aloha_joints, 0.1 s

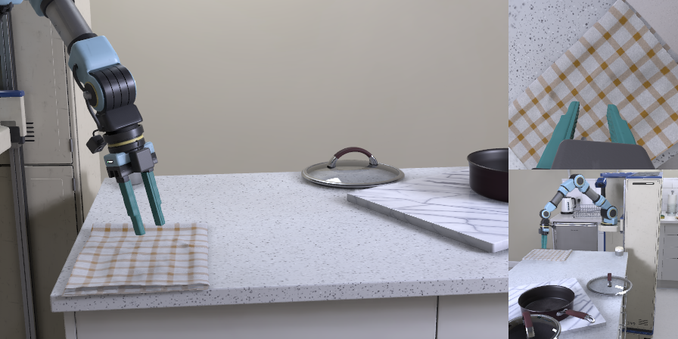R joints 44 42 1 93 12 36 -10, 639 -531 71, 22 -2 -97, -66 -74 -14, 34. Torso joints 737. Camera 839 -1785 477, -1 97 -24, 100 1 -1
[0.768, 0.731, 0.024, 1.615, 0.215, 0.630, -0.170, 0.43, 0.737]

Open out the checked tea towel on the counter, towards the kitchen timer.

[0.881, 0.739, 0.138, 1.613, 0.239, 0.571, -0.357, 0.43, 0.737]
